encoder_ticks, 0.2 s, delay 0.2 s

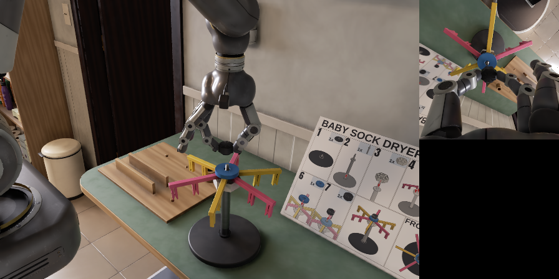R joints 9 15 1 115 -15 58 -148, 521 -63 1125, 0 1 -100, -55 83 1, 27, tips 0 -27 175, 30 94 176, 0 23 178, -30 94 176. Torso joints 875. Base. Camera -2 -524 1497, 63 62 -46, 70 -71 1
2150,2221,2058,3355,1877,2713,368,27,0,-27,175,30,94,176,0,23,178,-30,94,176,875,0,0,2048

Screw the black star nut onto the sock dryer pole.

2133,2233,2027,3363,1891,2694,332,13,0,-13,170,30,94,176,0,-1,169,-30,94,176,876,0,0,2048
